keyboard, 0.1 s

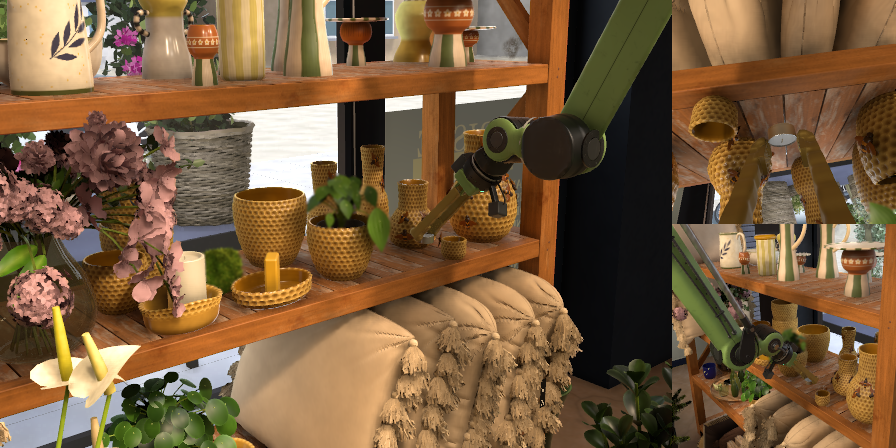R 163 383 1451, -50 72 48, -70 -1 -71, 28. Camera 450, 0 25 97, 100 1 0

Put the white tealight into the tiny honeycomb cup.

> d5 r4 w2 x4
